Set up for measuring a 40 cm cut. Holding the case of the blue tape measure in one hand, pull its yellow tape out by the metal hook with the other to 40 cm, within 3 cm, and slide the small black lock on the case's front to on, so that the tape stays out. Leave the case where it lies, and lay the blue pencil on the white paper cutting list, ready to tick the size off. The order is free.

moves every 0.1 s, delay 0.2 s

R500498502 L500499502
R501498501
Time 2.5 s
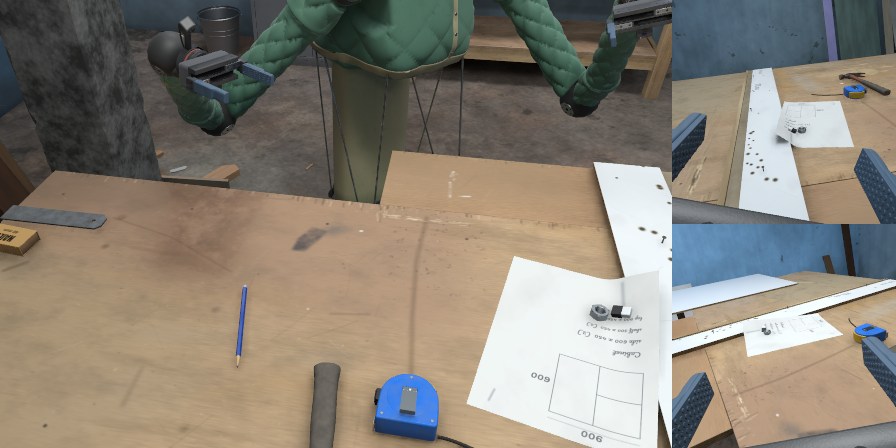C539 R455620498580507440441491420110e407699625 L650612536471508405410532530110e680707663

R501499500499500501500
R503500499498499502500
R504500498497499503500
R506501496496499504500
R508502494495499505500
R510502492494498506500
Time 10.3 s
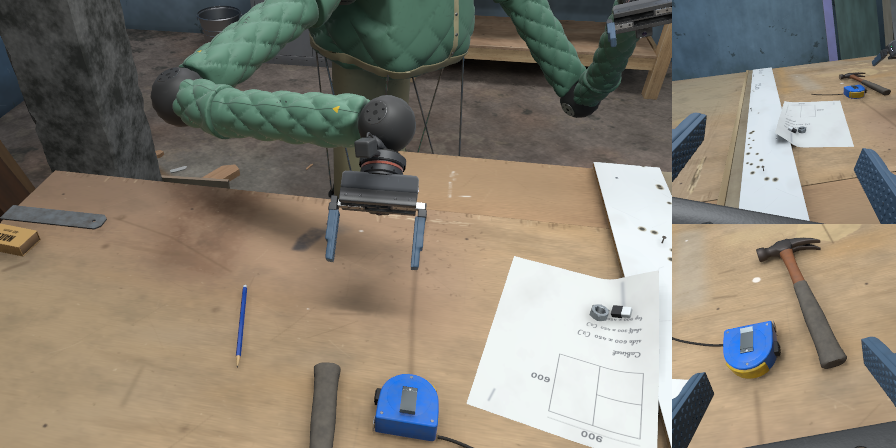C539 R510647399488558419401500515110e419637520 L650612536471508405410532530110e680707663

R519524465
R518523467
R514518473500500501500
R510511482
R505504492
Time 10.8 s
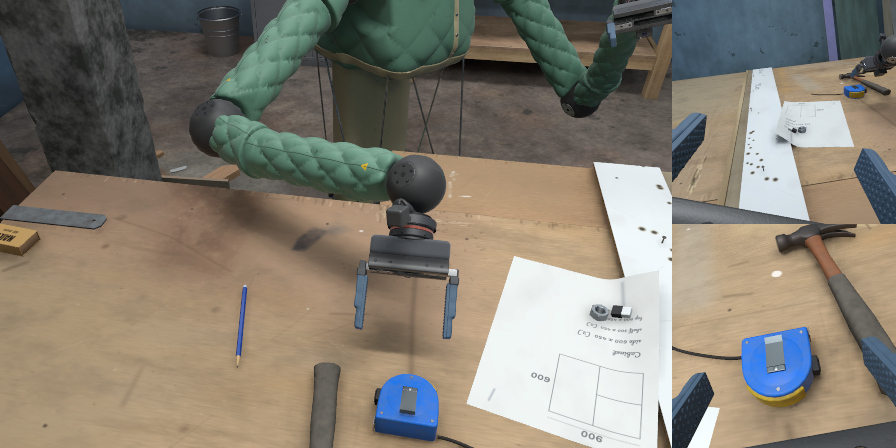C539 R519660381487558420401500516110e437648512 L650612536471508405410532530110e680707663

R502500498
hold
hold
R500508500
R500518498
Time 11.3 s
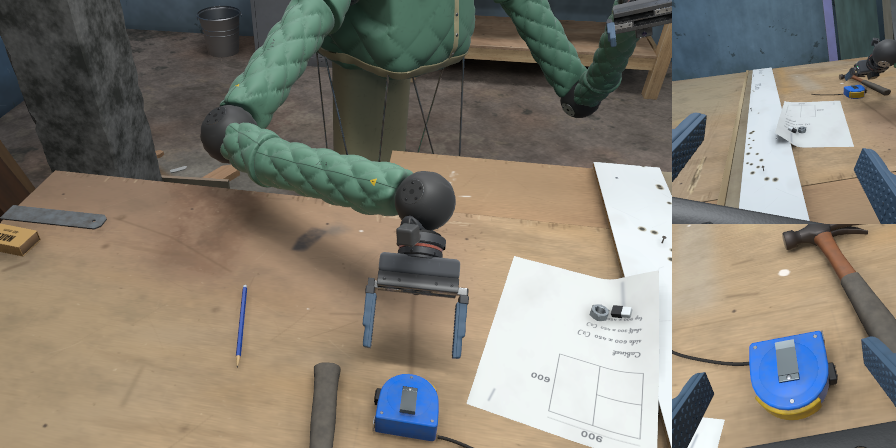C539 R520662378487558419401499515110e440649511 L650612536471508405410532530110e680707664

R499527496499500500500
R498531494
R499529493
R499523493
R499518494
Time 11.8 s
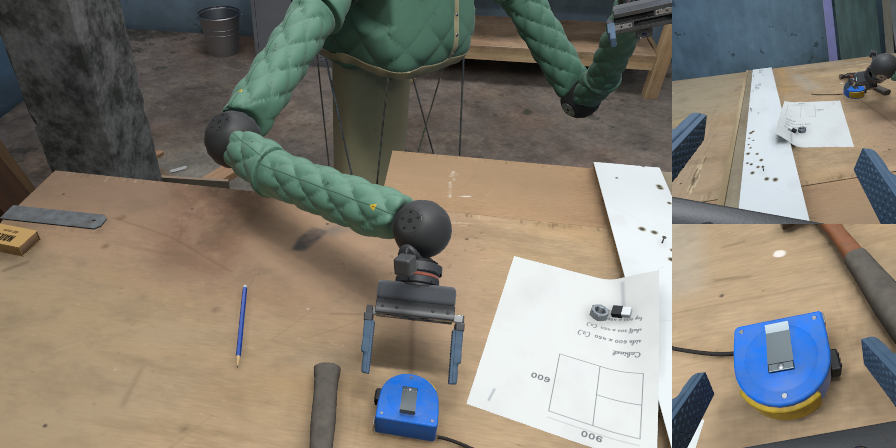C539 R520676375487557419401500516110e442654512 L649612536471508405410532530110e680707663

R498515496
R499507498
R500501500
hold
R500497502500500500494
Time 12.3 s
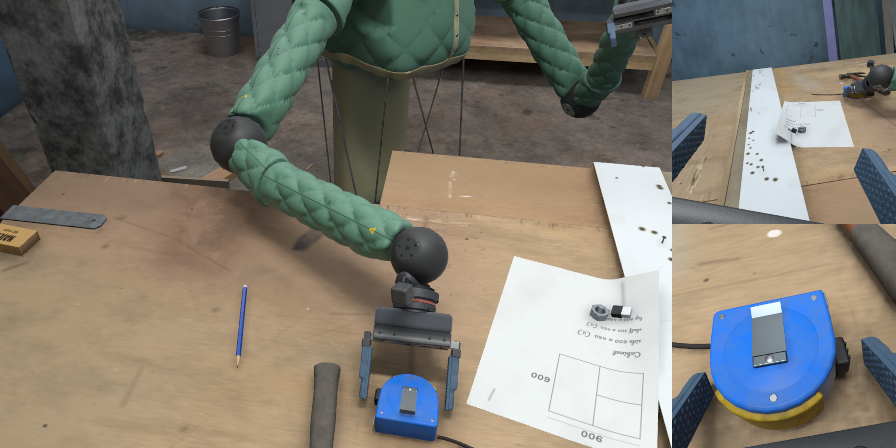C539 R519683372487557419401500515110e444656513 L650612536471508405410532530110e680707663

hold
hold
hold
R501498501500500500494
hold
R500498501500500500494
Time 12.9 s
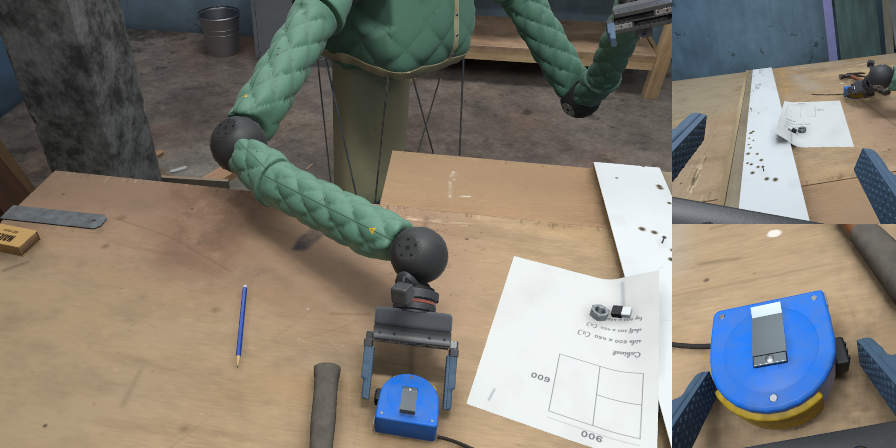C539 R519683372487557419401500515098e444656513 L650612536471508405410532530110e680707663

hold
R500497502500500500494
hold
R500497501499500500494
hold
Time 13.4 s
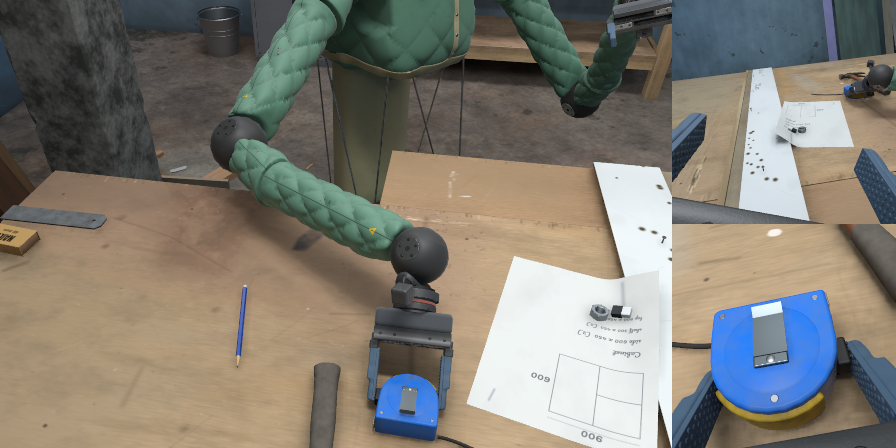C539 R519683372487557419401500515088e444656513 L650612536471508405410532530110e680707663

hold
hold
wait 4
R500486503 L493503495501500501500
R500476507 L484508488503499501500
R499477523 L475514480505498501500
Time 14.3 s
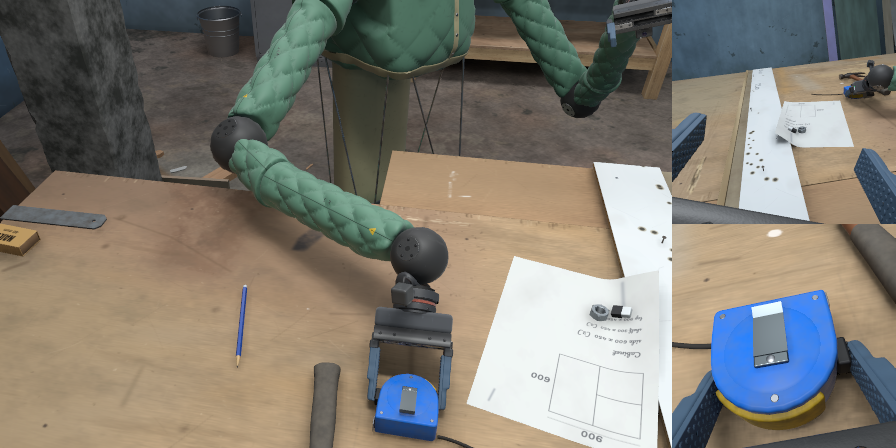C539 R519683372487557419401500515088e443656513 L649612536471508405410532530110e679707663

R498484542500501500500 L468518475507498502500
R497491552 L465519472508498502500
R497494556500502500500 L463521470508497502500
R498498556 L464522470508497503500
R498498555 L465521471508498503500e466506469
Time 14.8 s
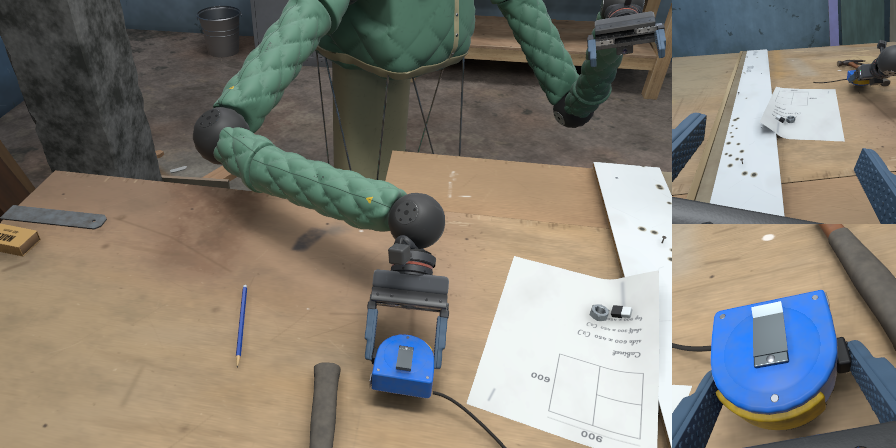C539 R519676387487557419401500516088e433652517 L636620524473517405408526530110e671710651

R498498555500501500500 L465520471508498502500e467504469
R498498554500502500500 L464520471507497502500
R498498555 L464521471507497502500
R497497555499501500500 L465521471508498502500
R497498557500502500500 L464521471508498503500
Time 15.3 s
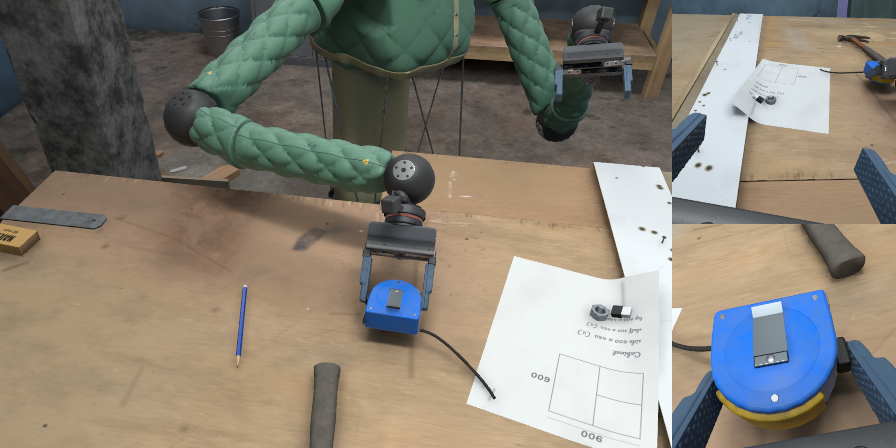C539 R517676419484557420402500519088e415644526 L614633506478530407406517528110e650713633

R498498556500502500500 L464520471508497503500
R498498555 L464521471508497502500e466497474
R498499554500501500500 L463521470508498502500e465496475
R498506541 L464521471508498502500e470493476
R499513526500501500500 L464520471507498503500e489486475
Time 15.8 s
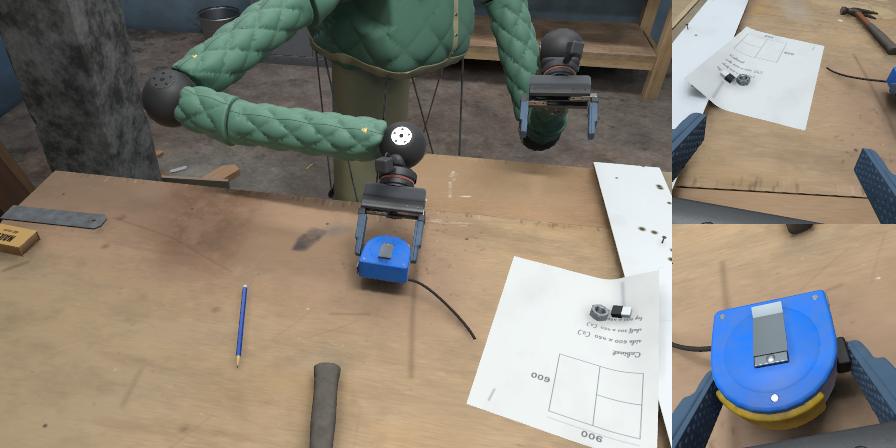C539 R516676448483557420402500521088e405636532 L595646489480543412404509526110e633711619

R500517513 L464520471507497503500e505479473
R501514505 L468519473507497502500e507477473
R501507502 L474514479506498502500e502481477
L482509487504499501500e498488484
R500498502 L491503495e498493491
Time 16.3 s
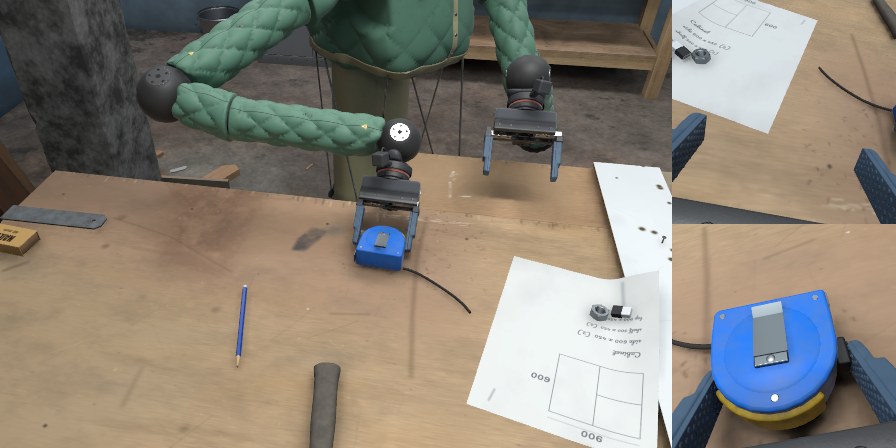C539 R515683457482558420402500522088e405638534 L576657473482554418403502522110e632703607

hold
hold
hold
hold
hold
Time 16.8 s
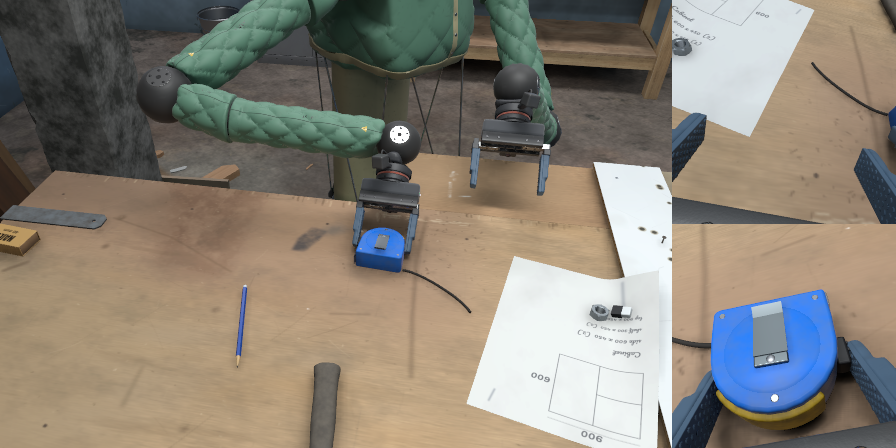C539 R515683457482557420402500522088e405638534 L573659470482556419402500522110e632701605

hold
L500497502
hold
hold
hold
R500498501500500500522
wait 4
